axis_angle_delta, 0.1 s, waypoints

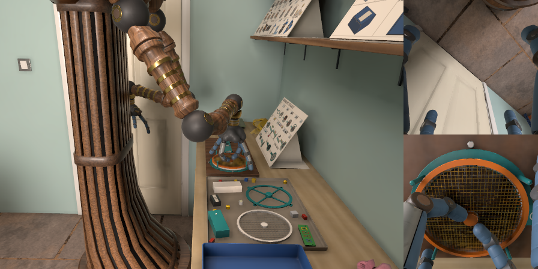R 480 5 29, 0 0 -100, 71 71 0, 21, tips 0 -21 163, 129 0 171, 0 20 163, -121 0 175. L -117 519 0, 0 0 -100, 0 -100 0, 195, tips 0 110 179, 110 0 179, 0 -110 179, -110 0 179. Base. Camera 337 -1375 611, 0 95 -31, 100 1 2

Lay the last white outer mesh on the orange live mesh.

right position: 0.0 0.0 0.0; rotation: 0.51 -0.84 -0.17 0.1; gripper: 2.6; thumb: 0.0 -0.2 0.0; index: 1.0 0.0 -0.8; middle: 0.0 0.4 0.0; ring: -1.7 0.0 -1.1
left position: 0.0 0.0 0.0; rotation: 0.86 0.34 0.38 0.3
base: 0.0 0.0 0.0
